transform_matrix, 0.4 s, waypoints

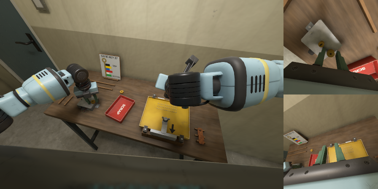R 461 -78 1101, 76 0 -65, -16 -97 -19, 26. L 504 326 894, 0 0 -100, 42 -91 0, 34. Base. Camera 116 6 1421, 66 5 -75, 7 -100 0
right matrix: 0.628 -0.161 0.761 0.461 -0.249 -0.968 0.000 -0.078 0.737 -0.190 -0.649 1.101; gripper: 0.026
left matrix: 0.910 0.415 0.002 0.504 0.415 -0.910 0.001 0.326 0.002 0.000 -1.000 0.894; gripper: 0.034
base: 0.000 0.000 0.000

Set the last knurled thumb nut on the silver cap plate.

left matrix: 0.913 0.408 0.014 0.506 0.408 -0.913 0.011 0.323 0.017 -0.004 -1.000 0.908
